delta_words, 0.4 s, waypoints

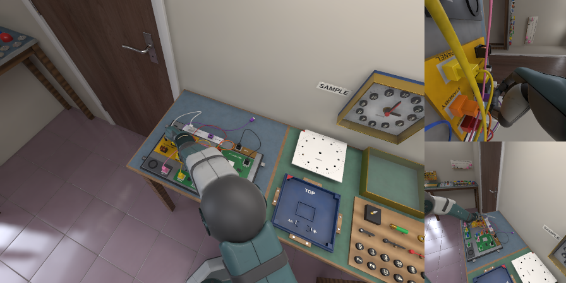R -129 704 488, 24 68 69, -90 -11 42, 0, tips 18 40 105, 20 50 106, 7 44 64. Base. Head 77 58. Camera 743, 0 85 53, 100 0 0

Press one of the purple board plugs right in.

R left 1 down 1 tipaway 0 open 9t500489502i498515502m499500509 B500500500 E499500
